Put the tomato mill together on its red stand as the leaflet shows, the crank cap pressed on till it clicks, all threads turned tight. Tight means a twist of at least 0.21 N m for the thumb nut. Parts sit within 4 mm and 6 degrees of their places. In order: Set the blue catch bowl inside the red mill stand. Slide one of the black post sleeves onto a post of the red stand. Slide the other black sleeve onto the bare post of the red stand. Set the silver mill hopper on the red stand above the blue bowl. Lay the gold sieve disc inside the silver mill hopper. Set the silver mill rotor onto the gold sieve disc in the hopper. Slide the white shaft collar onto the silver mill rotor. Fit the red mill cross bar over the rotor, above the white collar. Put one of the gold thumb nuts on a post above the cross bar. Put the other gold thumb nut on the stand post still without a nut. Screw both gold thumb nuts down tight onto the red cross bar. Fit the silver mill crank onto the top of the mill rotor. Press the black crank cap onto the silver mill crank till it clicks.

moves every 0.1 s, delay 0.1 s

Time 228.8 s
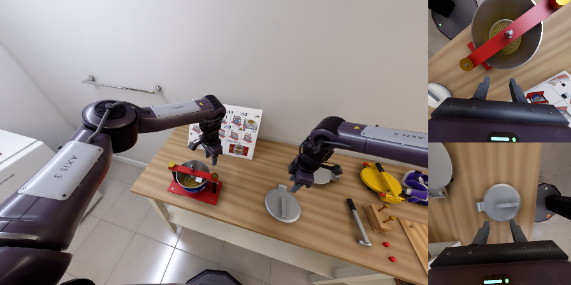C545 R580644328500600499470499404044e614542271 L496644361500600500445500583044e445552312 E504545

B503492493
B506486489
B508481485
R503501500500500500500 B509476480
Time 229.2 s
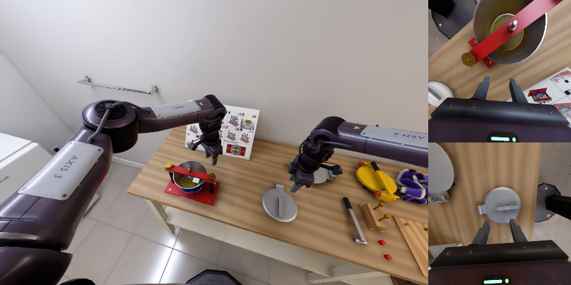C545 R581644329500600499470499405044e618542271 L497644362501600500445500583044e448552313 E504545

R502500499 B510472476
B512467472
B514463469
B515460466
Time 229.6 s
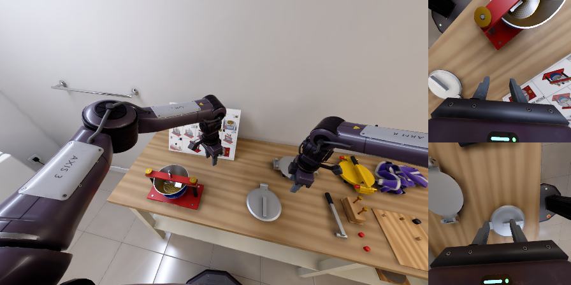C545 R580644328500600499470499405044e618542270 L496644361500600500445500583044e449552313 E504545

L500499499 B516456463
B518452460
B519449458
B519446455
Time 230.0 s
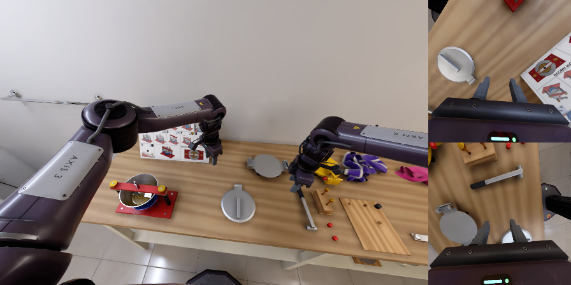C545 R580644328500600499470499405044e619542270 L496644362500600500445500583044e450552313 E504545

B520444453
B520442452
B521441450
B521439449
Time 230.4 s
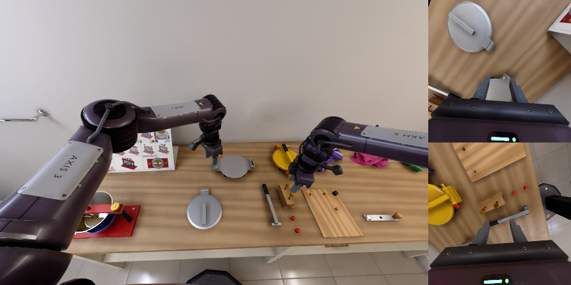C545 R580644328500600499470499405044e619542269 L496644361500600500445500583044e450552313 E504545

B522439449
B522439449
B521439449
B521439450
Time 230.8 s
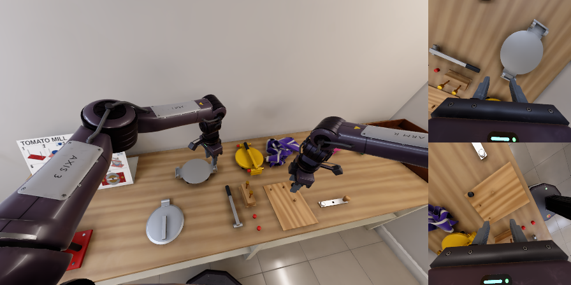C545 R580644328500600499470499405044e619542269 L496644361500600500445500583044e450551313 E504545

B521440451
B520442452
B519445453
B519447455
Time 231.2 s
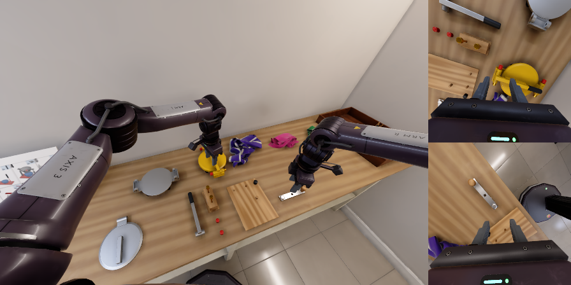C545 R580644328500600499470499405044e618542269 L496644361500600500445500583044e449551313 E504545

B519450458
B518453461
B516456463
B515460466
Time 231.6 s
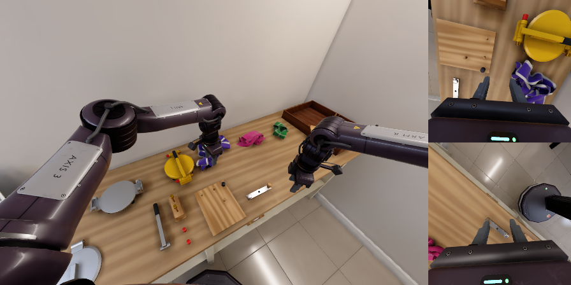C545 R580644328500600499470499404044e617542269 L495644361500600500444500583044e448551313 E504545

B513464470
B512468473
B510473477
B509478481
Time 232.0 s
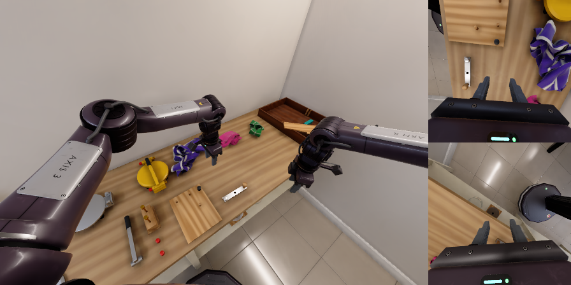C545 R579644328500600499470499404044e615542270 L495643361500600500445500583044e445551312 E504545

B507483486
B505487490
B503492493
hold
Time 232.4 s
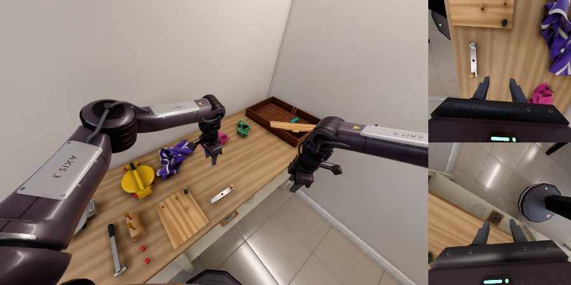C545 R579644328500600499470499404044e614542270 L495644361500600500444500583044e444552312 E504545

hold
hold
hold
hold
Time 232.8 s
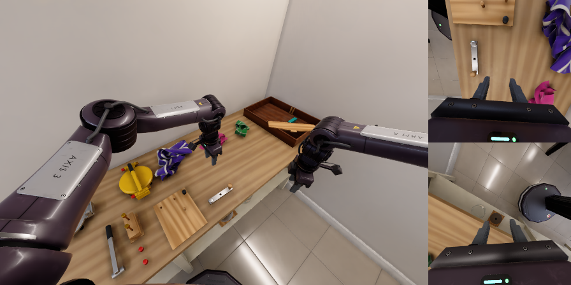C545 R580644328500600499470499404044e615542271 L496643362500600500444500583044e445552312 E504545

hold
hold
hold
hold
